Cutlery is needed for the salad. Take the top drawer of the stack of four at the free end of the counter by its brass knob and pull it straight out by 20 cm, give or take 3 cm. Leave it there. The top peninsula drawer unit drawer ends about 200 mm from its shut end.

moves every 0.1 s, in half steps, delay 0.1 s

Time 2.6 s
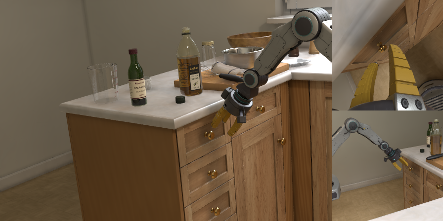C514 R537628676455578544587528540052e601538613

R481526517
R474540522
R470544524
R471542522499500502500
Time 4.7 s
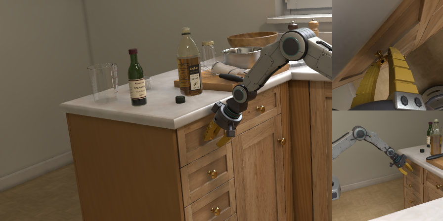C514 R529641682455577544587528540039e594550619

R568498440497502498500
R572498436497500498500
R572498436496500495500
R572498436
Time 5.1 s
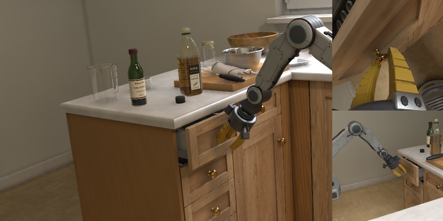C514 R542642670456579543588528539038e599540614

R573498434498500496500
R572498436496500495500
R566498443
R554498451498500496500
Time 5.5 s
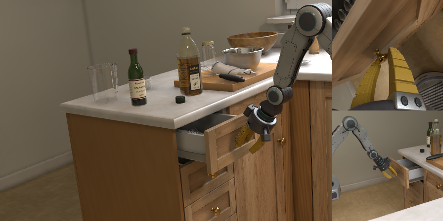C514 R556642658458581542589527538038e604534610

R540498463
R526498476499498497500
R514498487
R506498494
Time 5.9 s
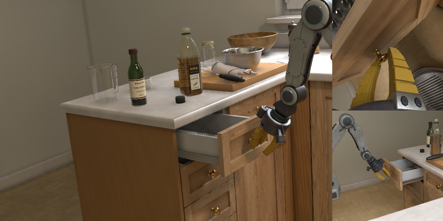C514 R565642650459582541589525538038e607530608

hold
hold
R501498498500498500516
hold
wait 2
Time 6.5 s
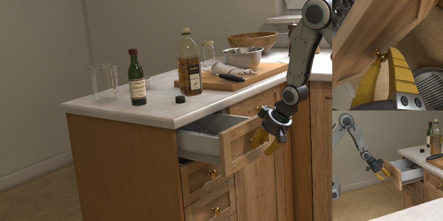C514 R565642650460582541589525538038e607530608

hold
R502500501500500500500
hold
hold
R506496497500500500540
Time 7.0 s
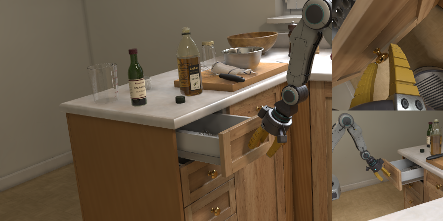C514 R565641649459582541589525538055e607530607

R517488487500500500540
R529480475498500499540
R538472467498500499540
R543470462498502499540
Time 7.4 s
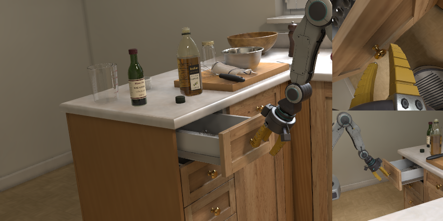C514 R568639646460582540589525538055e610527605

R542470464498502499539
R536476470
R526482478
R516490488
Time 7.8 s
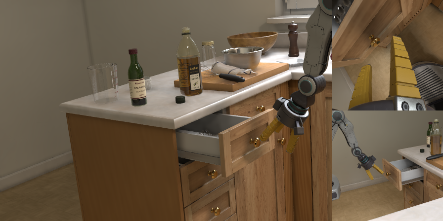C514 R577633639461583540590525537087e617520598

R507496495
hold
hold
hold
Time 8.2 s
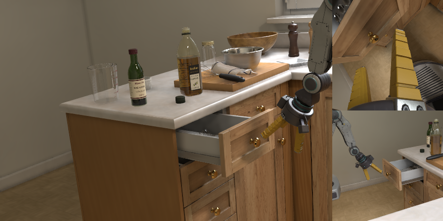C514 R579631637461583540590524537101e619519596

hold
hold
hold
hold
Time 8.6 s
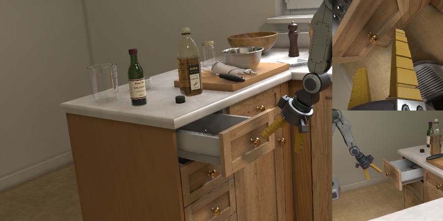C514 R579631637461583540590524537101e619519596

R501500503
hold
